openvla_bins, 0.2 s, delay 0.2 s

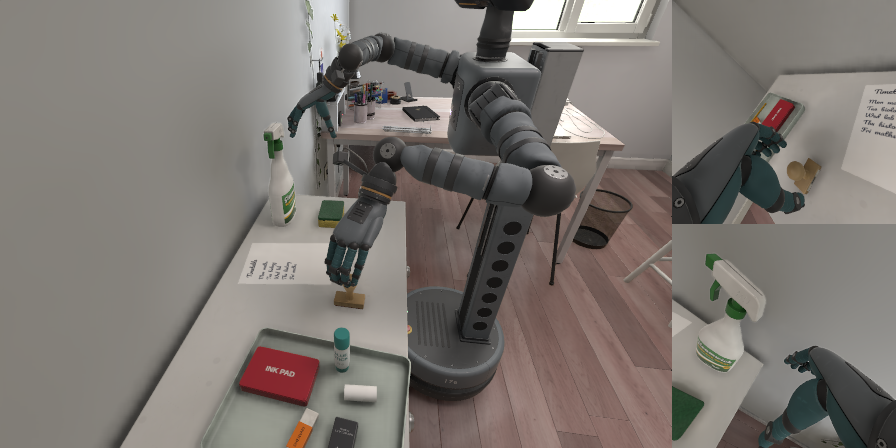R -65 -255 990, 2 82 57, -99 -6 13, 96, tips 15 -12 123, 21 106 124, 4 106 125, -13 107 122, -28 104 102. L 26 79 681, 2 82 57, 62 -46 64, 69, tips 15 -4 125, 21 -89 126, 4 -88 125, -12 -89 122, -28 -90 109. Camera 1378, -2 -82 -57

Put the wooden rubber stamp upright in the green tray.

128 128 128 128 128 128 255 128 128 128 128 128 128 128 128 128 128 128 128 128 128 128 127 142 138 129 126 128 94 128 123 128 128 135 128 128 135 128 128 135 128 128 134 128
